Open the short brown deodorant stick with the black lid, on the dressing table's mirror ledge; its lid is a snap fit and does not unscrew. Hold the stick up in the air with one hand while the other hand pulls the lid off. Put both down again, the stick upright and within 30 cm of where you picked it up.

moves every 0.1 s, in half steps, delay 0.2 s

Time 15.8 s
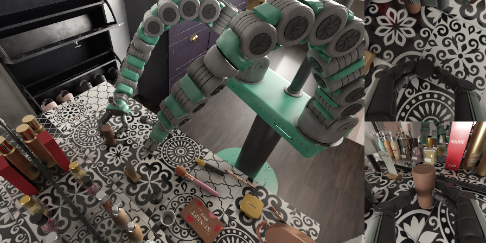C547 R431657371487532406401500514035t500473646i512526647m488525647e470582455 L471663366459590513530500595033t500525646i512474647m488477646e539550363

R503492518t500486500i500513500m500514500 L507482498t500514500i500487500m500486500
R505486531t500483500i500516500m500517500 L512468495t500516500i500484500m500483500
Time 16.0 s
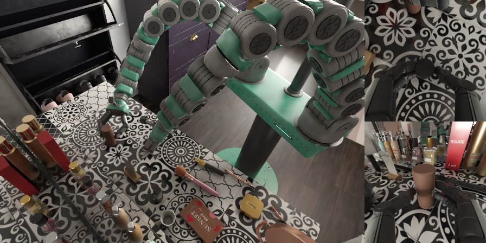C547 R431657371487532406401500514038t500472646i512528647m488527647e470582455 L471663366459590513530500595036t500527646i512473647m488475646e539550363

R507472548t500482500i500518500m500518500 L519450493t500517500i500482500m500481500
R508458559t500482499i500518499m500519499 L525434492t500518500i500481500m500481500
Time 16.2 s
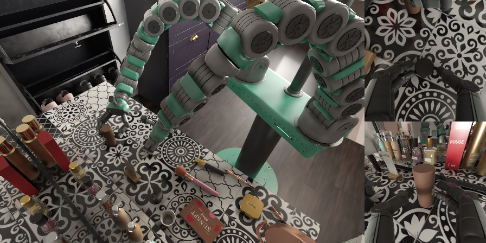C547 R431656373487532406401500514051t500465646i512534647m488533647e471582456 L472661366459590513530500595050t500534646i512466647m488468647e540549363

R506442568t500481500i500519499m500519499e520444551 L527420489t500519500i500481500m500481500
R508434567t500482500i500519499m500519499e524438546 L529416491t500519500i500482500m500481500
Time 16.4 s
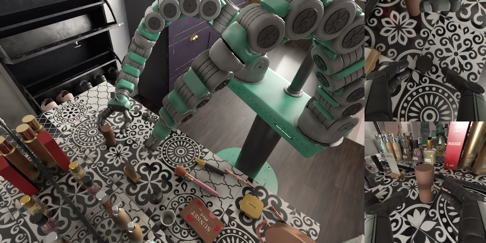C547 R432654378487532406401501514073t500454646i512544648m488544647e471579460 L474657366459590513530500595070t500544646i512456647m488457647e542545363

R509434557t500485501i500519500m500518500e525440542 L525422492t500516500i500482499m500481500
R506438542t500490500 L519432493t500513499m500486499
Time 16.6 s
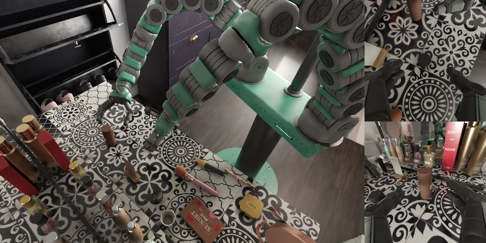C547 R433648384487531406401500514095t500443646i512555647m488556647e473573466 L477648364458590513530500595094t500556646i512444647m488446647e547539364

R504456529t500493500m500506500 L514452496
R502468520t500496499 L510466498
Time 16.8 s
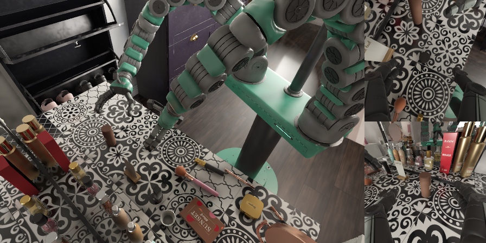C547 R434641391487532406401500514119t500432646i512568647m488568647e476567470 L479640364458590513530500595118t500567646i512432647m488433647e553533365

R501482508 L504482498
Ri500499500
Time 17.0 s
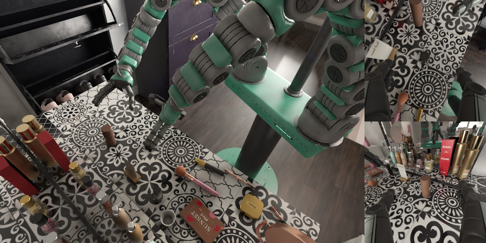C547 R434636394487532406401500514126t500427646i512575647m488574647e478563473 L481634363459590513530500595126t500574645i512426646m488427647e556529366

hold
hold
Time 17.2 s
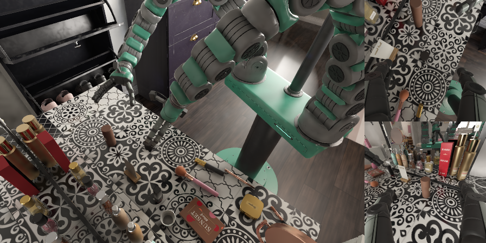C547 R434634395487532406401500514126t500425646i512575647m488574647e479561474 L482632363459590513530500595126t500575645i512426646m488426646e557528367

hold
hold
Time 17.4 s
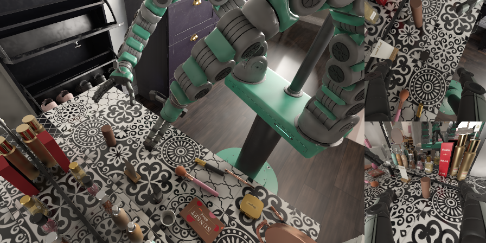C547 R434634395487532406401500514126t500425645i512574647m488574647e479561474 L482632363459590513530500595126t500575645i512426646m488426646e557528367

hold
hold
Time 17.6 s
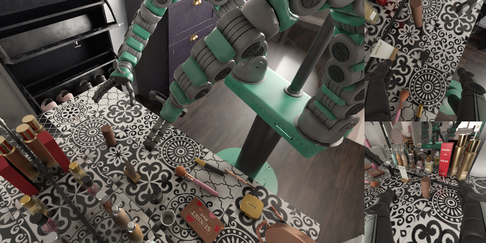C547 R434634395487532406401500514126t500425645i512574647m488574647e479561474 L482632363459590513530500595126t500575645i512426646m488426646e557528367

hold
hold
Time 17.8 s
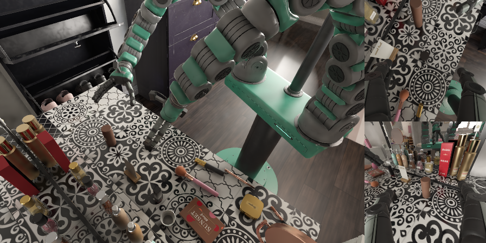C547 R434634395487532406401500514126t500425645i512574647m488574647e479561474 L482632363459590513530500595126t500575645i512426646m488426646e557528367

hold
hold
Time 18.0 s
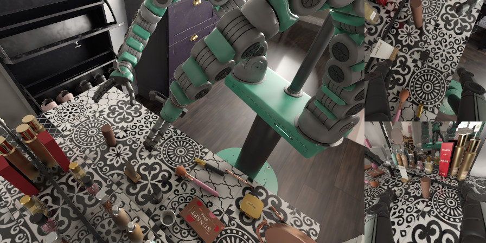C547 R434634395487532406401500514126t500425645i512574647m488574647e479561474 L482632363459590513530500595126t500575645i512426646m488426646e557528367

done
